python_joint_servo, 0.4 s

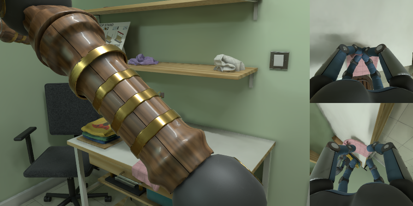R joints 97 59 -132 120 39 -24 -105, 555 -232 109, 61 51 -61, -75 61 -24, 54, tips 0 -37 179, 36 0 179, 0 37 179, -37 0 179. L joints 22 80 -117 91 51 -47 -138, 757 -28 129, 41 -21 -89, 57 -70 43, 4, tips 0 12 175, 11 3 173, -2 -12 174, -12 0 175. Torso joints 452. Base. Camera -189 -724 617, 76 59 -28, 61 -79 -4
right.servo_j([1.695, 1.027, -2.300, 2.087, 0.673, -0.417, -1.831])
right.gripper.move(0.054)
right.move_thumb(0.000, -0.037, 0.179)
right.move_index(0.036, 0.000, 0.179)
right.move_middle(0.000, 0.037, 0.179)
right.move_ring(-0.037, 0.000, 0.179)
left.servo_j([0.389, 1.400, -2.047, 1.594, 0.890, -0.825, -2.410])
left.gripper.move(0.004)
left.move_thumb(0.000, 0.012, 0.175)
left.move_index(0.011, 0.003, 0.173)
left.move_middle(-0.002, -0.012, 0.174)
left.move_ring(-0.012, 0.000, 0.175)
torso.move(0.452)
base.move(0.000, 0.000, 0.000)

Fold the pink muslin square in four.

right.servo_j([1.695, 1.028, -2.300, 2.087, 0.674, -0.416, -1.831])
right.move_middle(0.000, 0.036, 0.179)
right.move_ring(-0.036, 0.000, 0.179)
left.servo_j([0.329, 1.355, -2.059, 1.431, 0.942, -0.775, -2.487])
left.gripper.move(0.000)
left.move_thumb(0.000, -0.002, 0.165)
left.move_index(-0.011, 0.000, 0.158)
left.move_middle(0.000, 0.012, 0.157)
left.move_ring(0.012, 0.000, 0.157)
